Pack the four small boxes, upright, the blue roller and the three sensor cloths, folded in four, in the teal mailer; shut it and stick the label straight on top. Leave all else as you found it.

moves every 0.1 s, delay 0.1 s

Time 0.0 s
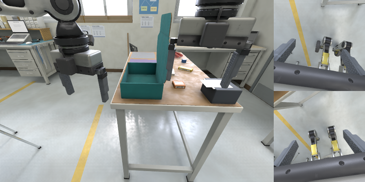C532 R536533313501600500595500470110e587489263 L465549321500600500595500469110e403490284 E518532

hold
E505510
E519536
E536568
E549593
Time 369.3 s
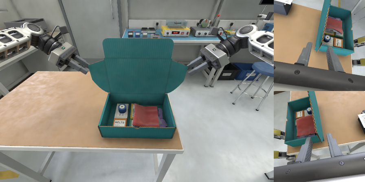C540 R556565361423564501501500600036e605537289 L449564363576565498498500400036e402531292 E500540

R484513500 L516513499e500503500
R487511500e498502502 L513511500e501503501
R491508500 L509508500e502504501
R496503500 L505504500e500500499
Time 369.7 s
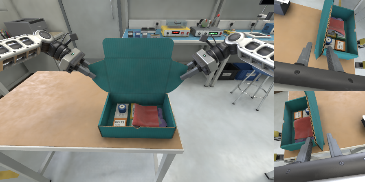C540 R549570361424564501501500600036e604539290 L456570363576565498498500400036e403533293 E500540

hold
hold
R500500500
hold
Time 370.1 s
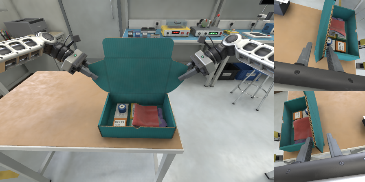C540 R547572361424564501502500600036e604539290 L458572363576565498498500400036e403533293 E500540

R500500500499500500497 L500500500500500499497
L499500499
R500500499500500500497 L499500499500500500497
hold
R500500499500500500497 L500500500500500500497
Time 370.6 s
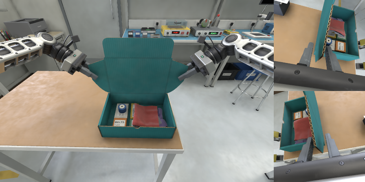C540 R547572361424564501501500600030e604539290 L458572362577564498498500400030e403533292 E500540

L500500500
R500500500500500500497 L500500500500500500497
hold
R500500500500500500497 L500500500500500500497
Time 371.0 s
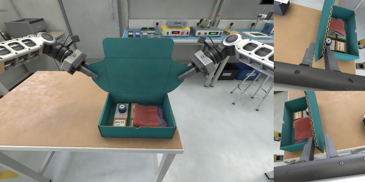C540 R547572361424564501501500600024e604539290 L458572362577564498498500400024e402533292 E500540

hold
R500500500500500500497 L500500500500500500497
hold
R500500500500500500497 L500500500500500500497
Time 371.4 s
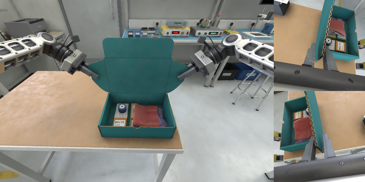C540 R547572361424564501502500600018e604539290 L458572362577564498498500400018e402533292 E500540

hold
R500500500500500500497 L500500500500500500497
hold
R500500500500500500497 L500500500500500500497
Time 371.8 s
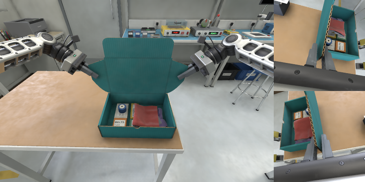C540 R547572361424564501502500600012e604539290 L458572362577564498498500400012e402533292 E500540

hold
R500500500500500500497 L500500500500500500497
hold
hold
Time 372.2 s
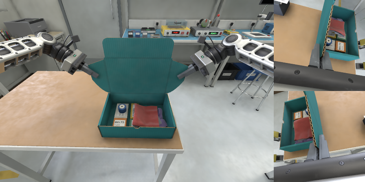C540 R547572361424564501502500600003e604539290 L458572362577564498498500400002e402533292 E500540

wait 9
R500500499
hold
hold
hold
R500500499500503500500 L500500499500497500500
R500500498500506500500 L500500498500494500500
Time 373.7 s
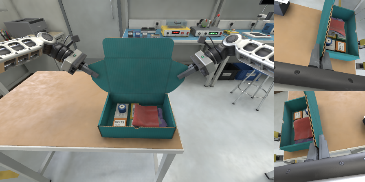C540 R547572361424564502502500600003e605539289 L458572362577564499499500400002e402533292 E500540

R499500496500508500500 L500500497500491500500
R499500496499511500500 L500500496500489500500
R499500495499512500500 L501500496500488500500
R499500495500512500500 L501500496500488500500
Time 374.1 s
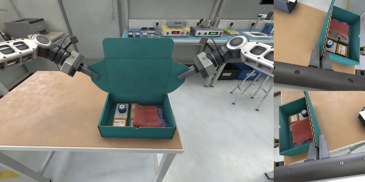C540 R547572359425564513517500599003e610539284 L458572361576564510513500401002e396533287 E500540

R499500496500512500500 L501500496500488500500
R498500496499512500500 L501500496500488500500
R498501496499512500500 L501500496500488500500
R498501496500512500500e510493487 L502500496500488500500
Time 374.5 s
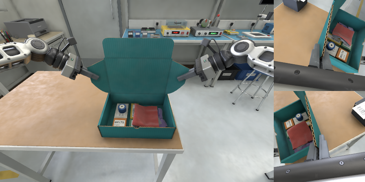C540 R546571357428564525533500595003e616538278 L458572359573564522529500404002e390532281 E500540

R498501496499513500500 L502500496500487500500e492489489
R498501497499513500500 L502500496500487500500e493488490
R498501497499512500500 L502500497500488501500e494491491
R498501497499512500500 L502500497499488501500
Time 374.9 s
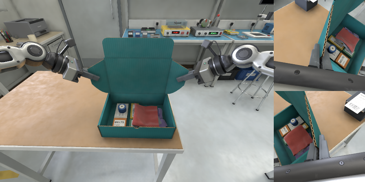C540 R545571356435564540552499585003e620536273 L459572357567564538549500413002e386528275 E500540

R498501497499513500500 L502500497499488500500
R498502497499513500500 L502500497500488500500
R498502497499512500500 L503500497500487501500
R498502497499512500500 L503500497499487500500
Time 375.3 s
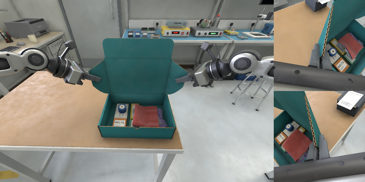C540 R544572354443564552567499574003e621533270 L460572356559564550565500424002e384525273 E500540

R498502497499513499500 L503500497499488500500
R497502497498513499500 L503500498499488500500e504487502
R497502498498512500500 L503500498499488501500
R497502498499512500500 L504500498499488501500
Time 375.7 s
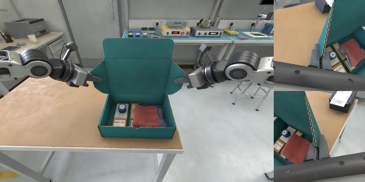C540 R543571353454564562580499560003e622532270 L462572354548564559578500437002e385519273 E500540

R497502498499513500500 L503501498500487500500
R497502498499513500500 L503501498500487500500
R497502499499513500500 L504500498499488500500
R497502499499513500500 L504500499499488500500
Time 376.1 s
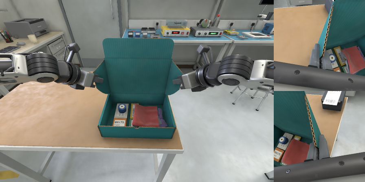C540 R541571352466564569590500544003e620533273 L463572353536564568588500453002e386519274 E500540

R497502499499513500500 L504500499499487500500
R497502499499513500500 L504500499500487500500
R497502500499513500500 L504500499500488500500
R497502500499513500500 L504500499499488500500e513495513
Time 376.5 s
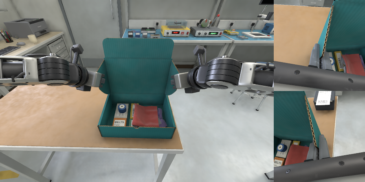C540 R539571351478563574596500529003e616534278 L465572353524564573595500469002e390520279 E500540

R497502500499513500500 L504500499499488500500
R497502500499513500500e486497516 L504500499500488500500
R497502500499513499500 L504500499500488500500
R498502501499513499500 L504500499500488500500
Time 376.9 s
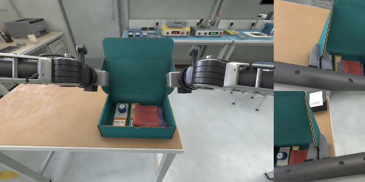C540 R537571351494564577600500508003e610533285 L467571352509564576599500489002e396519285 E500540

R498502501499513500500 L504500500500487500500
R498502501499513500500 L504500500500488500500
R499502501499511500500 L503500501500490500500
R500502501499508499500 L502500501500493500500
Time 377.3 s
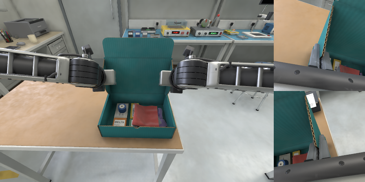C540 R536571351506564577600501492003e602534292 L468571352496564577600500505002e403518291 E500540

L501500500
hold
R502502500 L500500500500499500500
hold
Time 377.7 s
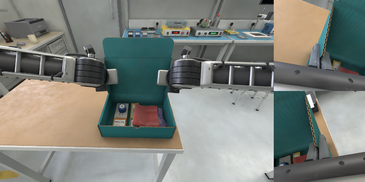C540 R535571351511564576599500486003e600534294 L469571352492564576599499511002e406518293 E500540

hold
R502503499501501500500 L500501498501500500500
R502504497503501500500 L500501496504500500500e500499500
R502505495506502499500 L499503494506499500500
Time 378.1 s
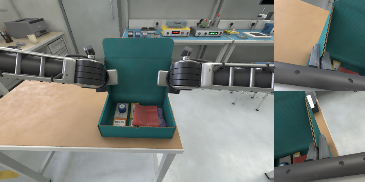C540 R535571350510562578599501486003e600534293 L469572352492563578599499511002e406519293 E500540

R502506493507502499500 L499503493508499500500
R502506493508501499500 L499504493508499500500
R502506493508501499500 L499504493508499500500
R503507493508501499500 L500505493509499500500
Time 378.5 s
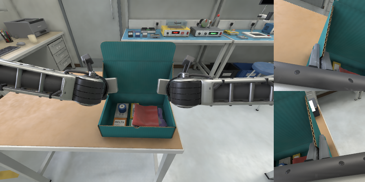C540 R535573348511553584599502486003e600537293 L469573349492554584599498511003e406521294 E500540

R502507493508501499500 L500505493509499500500
R502507493508502500500 L499505493508499500500
R502507494508502500500 L499505493508499500500e505507504
R502508493508502499500 L499506493508499500500e507506505
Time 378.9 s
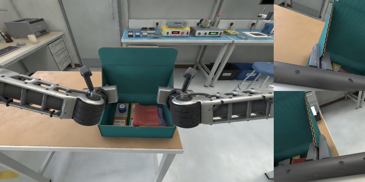C540 R535575344511540591599504486003e600541293 L469575346492540591599496511003e407526295 E500540

R502508493508501499500 L499506493508499500500e505511504
R502508494508501499500 L499506494508499500500e506513504
R502508494508502500500 L499506494508499500500
R502508494508502500500 L499507494508500500500
